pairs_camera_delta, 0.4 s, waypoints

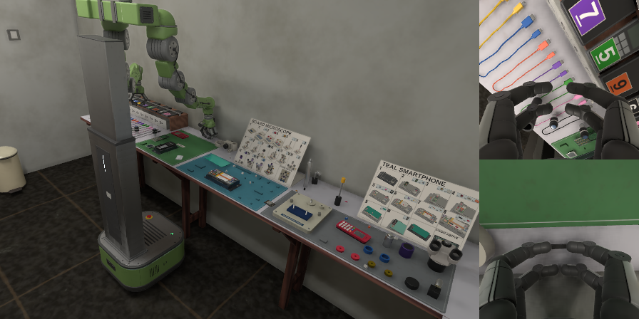R -212 -152 2074, -1 86 52, -76 -34 55, 20, tips 19 -18 131, 18 18 131, -18 10 127, -18 -9 127. L -734 -395 2161, -7 89 44, 97 -5 25, 19, tips 19 17 131, 18 -17 131, -18 -17 131, -18 17 131. Base. Camera 807, 7 -89 -45

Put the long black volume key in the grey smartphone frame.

R: position x=+3 y=-12 z=-21 rotation rx=+0.2 ry=-2.2 rz=-1.1 grip=-15 thumb thumb_x=+0 thumb_y=+5 thumb_z=-2 index index_x=+0 index_y=-7 index_z=-3 middle middle_x=+0 middle_y=+2 middle_z=+1 ring ring_x=+0 ring_y=-2 ring_z=+1 | L: position x=+0 y=+0 z=+0 grip=-1 thumb thumb_x=+0 thumb_y=-1 thumb_z=+1 index index_x=+0 index_y=+1 index_z=+0 middle middle_x=+0 middle_y=+1 middle_z=+0 ring ring_x=+0 ring_y=+0 ring_z=+0 | base forward=+0 left=+0 turn_left=+0.0
